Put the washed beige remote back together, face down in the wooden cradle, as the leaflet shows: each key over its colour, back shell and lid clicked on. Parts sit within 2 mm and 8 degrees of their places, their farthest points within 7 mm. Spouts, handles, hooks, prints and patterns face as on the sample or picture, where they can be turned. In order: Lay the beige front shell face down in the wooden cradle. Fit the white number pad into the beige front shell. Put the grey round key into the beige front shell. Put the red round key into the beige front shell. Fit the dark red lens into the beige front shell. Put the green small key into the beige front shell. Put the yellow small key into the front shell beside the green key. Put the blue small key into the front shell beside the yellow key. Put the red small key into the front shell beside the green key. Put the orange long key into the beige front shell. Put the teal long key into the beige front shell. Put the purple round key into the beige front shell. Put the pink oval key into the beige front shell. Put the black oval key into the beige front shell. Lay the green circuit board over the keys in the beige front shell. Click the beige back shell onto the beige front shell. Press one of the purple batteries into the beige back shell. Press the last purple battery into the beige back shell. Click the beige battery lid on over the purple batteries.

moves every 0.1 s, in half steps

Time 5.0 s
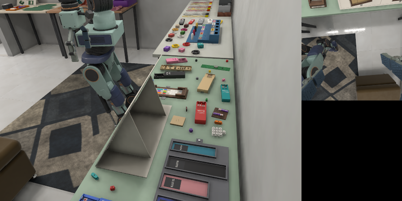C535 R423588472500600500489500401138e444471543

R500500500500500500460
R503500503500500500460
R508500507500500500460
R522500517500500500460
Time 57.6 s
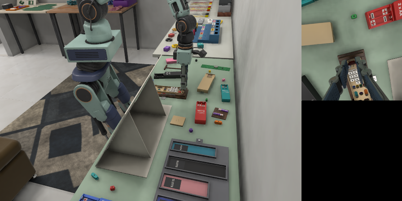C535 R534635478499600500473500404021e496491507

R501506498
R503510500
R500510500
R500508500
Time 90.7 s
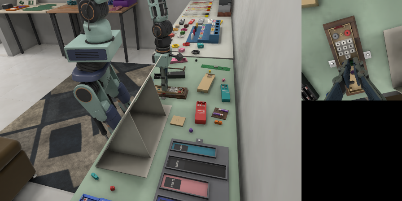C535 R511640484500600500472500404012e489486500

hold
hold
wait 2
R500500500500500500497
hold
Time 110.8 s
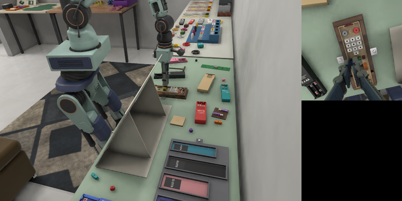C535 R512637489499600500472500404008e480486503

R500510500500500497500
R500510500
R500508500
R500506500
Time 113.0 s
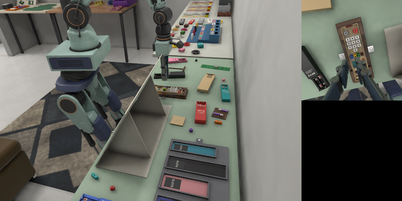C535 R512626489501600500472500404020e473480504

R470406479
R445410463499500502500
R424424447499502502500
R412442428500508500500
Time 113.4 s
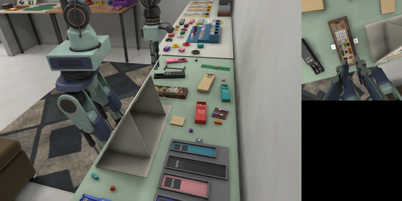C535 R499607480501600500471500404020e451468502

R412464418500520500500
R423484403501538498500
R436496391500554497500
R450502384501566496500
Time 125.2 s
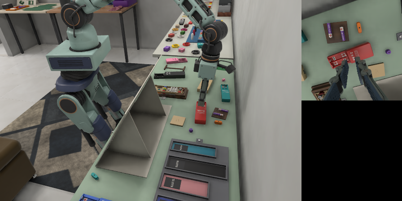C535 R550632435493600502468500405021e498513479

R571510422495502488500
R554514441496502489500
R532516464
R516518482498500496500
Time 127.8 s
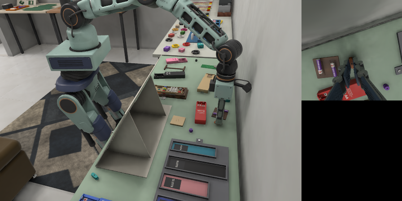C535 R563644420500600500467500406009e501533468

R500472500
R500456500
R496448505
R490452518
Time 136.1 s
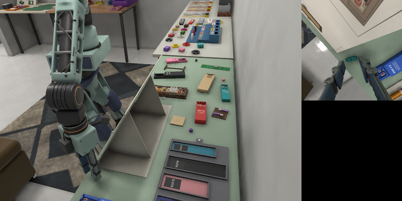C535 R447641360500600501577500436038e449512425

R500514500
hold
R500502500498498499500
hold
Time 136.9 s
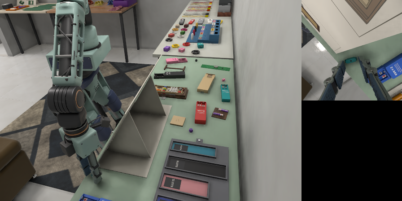C535 R447643360500600500577500437038e448513424

hold
hold
R502500501500500500495
hold
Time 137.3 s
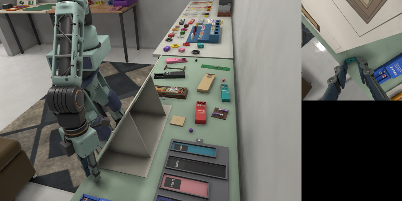C535 R447643360500600500577500437027e448513424

hold
hold
R498486499
R497468500
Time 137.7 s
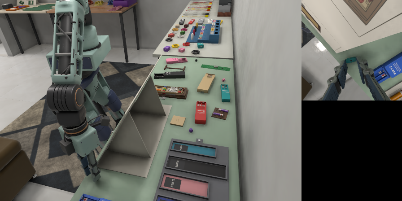C535 R447641360500600500577500437027e448512425

R496444499
R496426502500502500500
R498412517502512501500e507444541
R504404538502522501500e514432557
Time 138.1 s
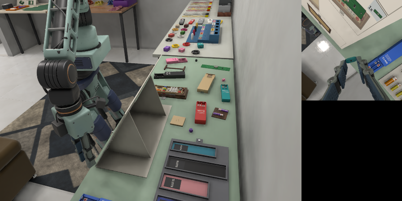C535 R447624363500600499573499432027e448502431

R519402570502538501500e521420579
R529412597502552501500e524416598
R540428615502562501500e524424606
R545446622503568500500e520436608
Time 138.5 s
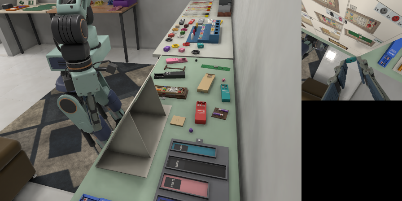C535 R454606384500600499541499409027e452484451

R544470623503570500500e518450598
R544490623503570500500e513460591
R542500622503568500500e507468583
R542502622503570500500e501472584
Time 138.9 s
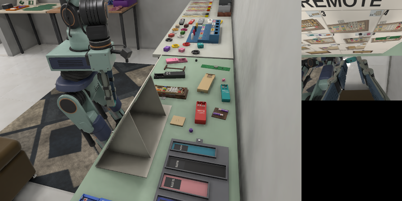C535 R463604411500600499489499401027e454474472

R544500623503570500500
R542500619503568500500
R542502619503568500500
R542500619501570498500
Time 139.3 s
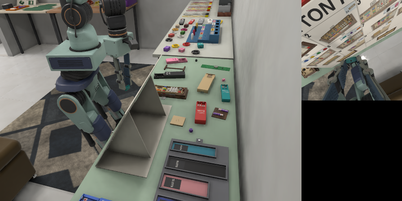C535 R472604437500600499441499419027e451469490

R543500620501570498500
R542500622503570500500e476490561
R549500617503568500500
R556502615503568500500
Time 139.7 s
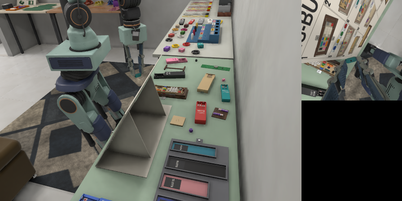C535 R483604463500600499409499460027e445466504

R567512609501570498500
R576524601501568498500
R581546595501566498500
R574566586501560498500
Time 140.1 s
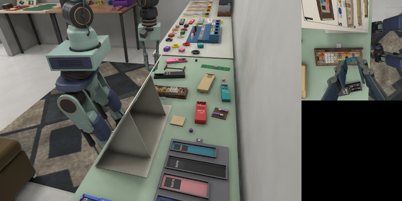C535 R498612484499600498400499509027e455472520

R554578563503544497500e579558556
R537584540503530497500
R520582520503516497500
R508574507
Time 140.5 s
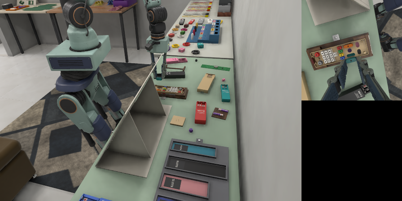C535 R505629492499600499404499528027e471485529

R503554500
R501536498
R500518500
hold
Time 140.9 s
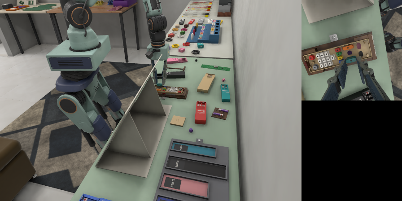C535 R505636492500600500404500527027e478489526

R500500500
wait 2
R502506501
R502510501
R502510501
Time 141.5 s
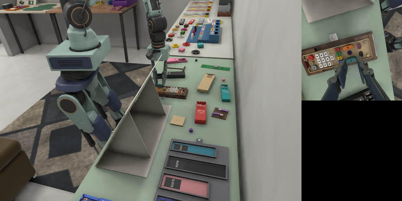C535 R505637492500600500404500527027e479490525

R502508501499500502500
R500506500
R500506500
R500504500
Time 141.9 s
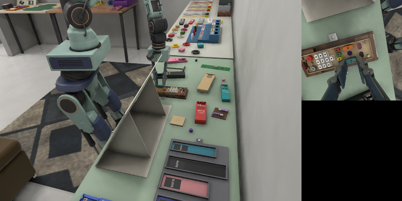C535 R505639492499600499404499527027e480491526

R500502500
R500502500
hold
R500500500
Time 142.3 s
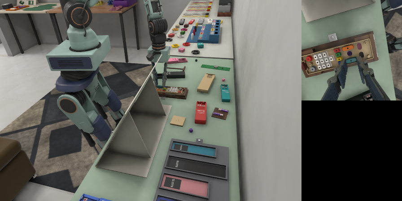C535 R505639492499600499404499527027e480492526

hold
R500500500500500500510
R500500500500500500504
hold
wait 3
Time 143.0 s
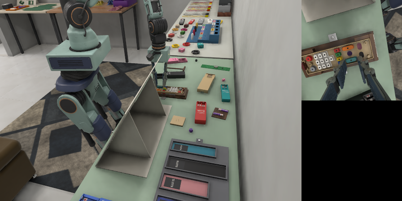C535 R505639492499600499404499527031e480491526

R500492500500500500492
R500486500
R500478500
R501474498
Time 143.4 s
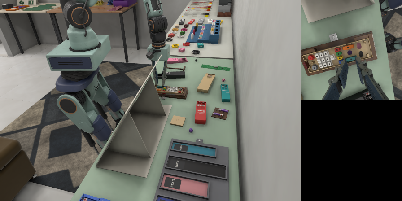C535 R505636492499600499404499527023e478490527

R511474488500502500500
R524480473500504500500
R545490452500506500500
R562498432500508500500
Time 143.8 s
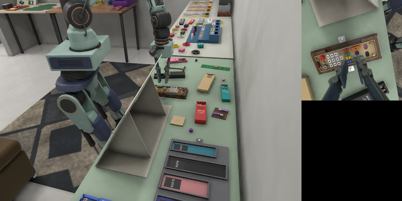C535 R511632486499600499405500530023e479490526

R574500419501508498500
R579500410501508498500e553546461
R573500404501506498500e551550457
R564500397498504499500e546546444
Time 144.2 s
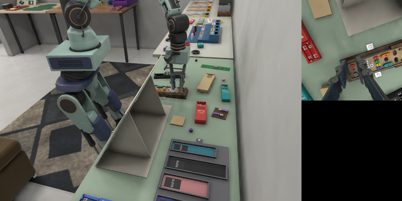C535 R527632467499600500406499535023e490500517

R541500390e538536432
R522500381e530530423
R509500378e523530419
R505500376e517532417
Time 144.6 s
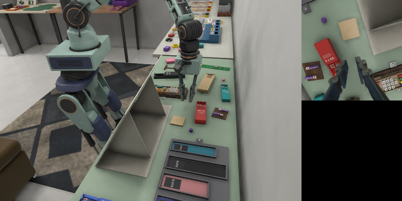C535 R533632442499600500407499536023e497508501

R502500377e513534416
R498502384e510536419
R496508404
R498512424
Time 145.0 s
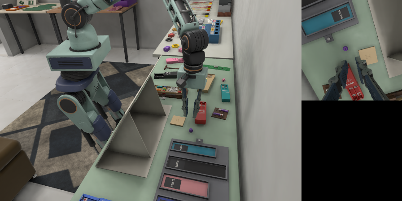C535 R533632419499600500407499536023e500516483

R498516453
R500516476
R501514493
R500510500
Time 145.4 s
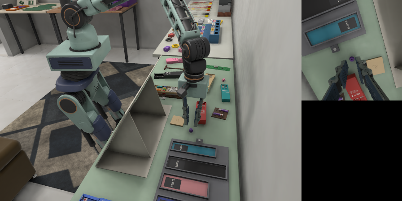C535 R533636410500600500407500536023e500520477

hold
hold
hold
R501510498500502500500
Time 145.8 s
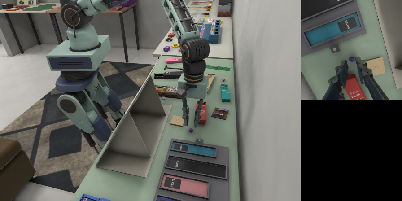C535 R533637410500600500407500536023e500520478

R501522498
R500528500
R500526500
R500520500
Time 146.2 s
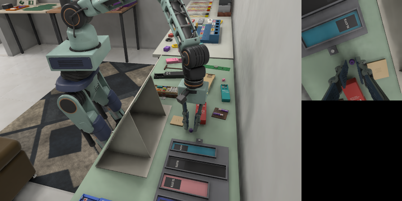C535 R533642410500600500407500537023e501523476

R500514500
R500506500
hold
hold
R500500500500500500486
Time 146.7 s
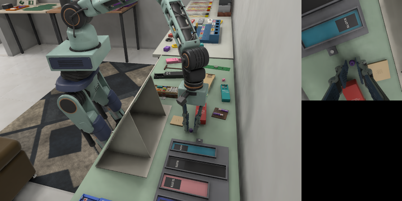C535 R533643410500600500407500537023e501524476

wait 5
R500500500500500500497
R500500500500500500497
R500500500500500500497
R500500500500500500497
R500500500500500500497
R500500500500500500497
R500500500500500500497
R500500500500500500497
R500500500500500500497
R500500500500500500497
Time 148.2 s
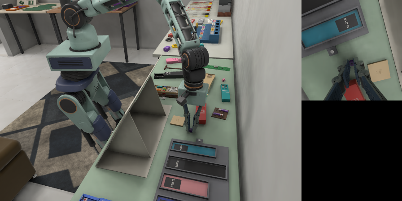C535 R533643410500600500407500537012e501524476

R500492500500500500497
R500480500500500500497
R500466500500500500497
R502452501500500500497
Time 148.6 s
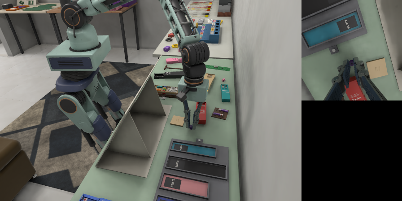C535 R533638410500600500407500537012e501521477

R501450511500500500497
R501458530502500501497
R501474557e498470548
R502490586e499470568
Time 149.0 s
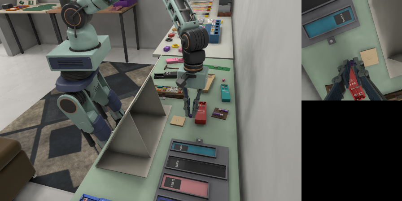C535 R533630419500600500407500537012e499514483

R503498609e494466580
R501500620e489466583
R498500626e483466586
R494500628e479468585
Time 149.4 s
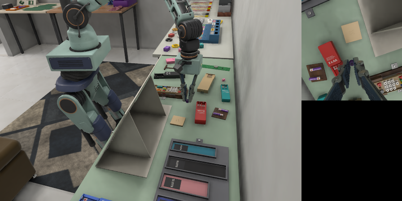C535 R533630446500600499407500537012e497506502

R484500622e474468578
R470502617e465464573
R449502610500498500500e456458562
R429500597500494500500e449452549
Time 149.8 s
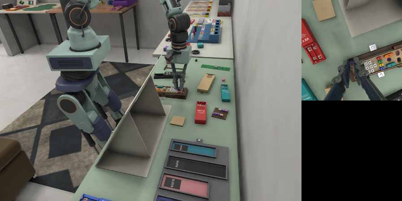C535 R525631471500600499407501536012e489498518

R411500584502490501500e447450536
R408502568502490501500e450456520
R421508553502492501500
R443512538500494503500
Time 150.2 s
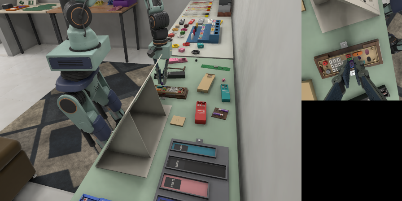C535 R506631484501600499404501529012e478488523

R469518521500496503500
R486520509
R496520502
R500514500
